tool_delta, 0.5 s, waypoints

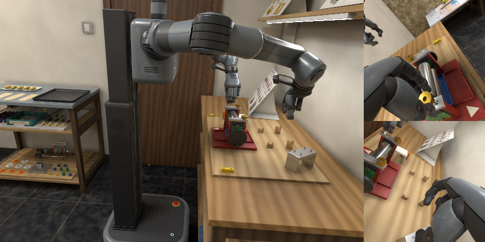R 408 296 833, 1 100 1, 31 -1 95, 28, tips 18 16 108, 27 77 109, 6 44 75, -13 40 66. L 255 338 1169, 0 100 0, -14 0 99, 18, tips 17 -28 124, 25 -63 124, 6 -63 124, -14 -43 56. Base. Camera 1283, 2 37 93, 100 -4 0

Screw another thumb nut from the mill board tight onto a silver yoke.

R500500500500500500499t500501500i500499501m500500500r500500500 L505501505501498500485t505469488i499516494m500516492r500500500 B500500500
